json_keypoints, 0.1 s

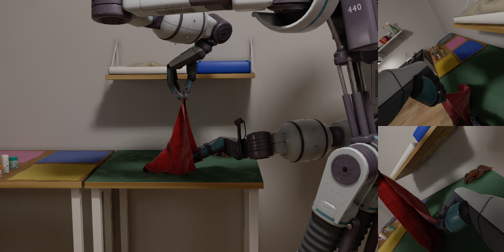R 526 23 828, 73 59 -35, 63 -77 2, 0, tips 21 48 154, 31 62 155, 6 62 155. L 555 64 1044, -1 5 -100, -77 -64 -2, 0, tips 22 -48 154, 30 -66 156, 6 -60 154. Base. Camera -784 1398 1202, 69 -71 -14, -72 -70 -1
{"right": {"points": [438.1, -47.4, 870.0, 519.6, 30.6, 827.9, 532.2, 15.1, 828.4], "thumb": [20.6, 47.7, 154.1], "index": [31.1, 62.0, 154.8], "middle": [5.9, 62.1, 154.6]}, "left": {"points": [556.8, 58.6, 1163.6, 547.4, 57.7, 1043.5, 562.7, 70.6, 1043.9], "thumb": [21.8, -48.1, 154.4], "index": [30.2, -66.2, 155.5], "middle": [6.2, -59.6, 154.2]}, "base": [0.0, 0.0, 0.000]}

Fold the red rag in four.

{"right": {"points": [450.3, -63.8, 887.6, 521.5, 19.5, 837.7, 535.6, 5.4, 838.1], "thumb": [23.3, 69.5, 146.5], "index": [29.1, 48.2, 149.4], "middle": [6.4, 57.2, 151.9]}, "left": {"points": [556.2, 70.4, 1166.6, 549.7, 68.7, 1046.4, 566.0, 80.3, 1047.0], "thumb": [23.7, -69.7, 146.5], "index": [29.1, -51.4, 149.6], "middle": [6.5, -55.2, 151.6]}, "base": [0.0, 0.1, 0.000]}
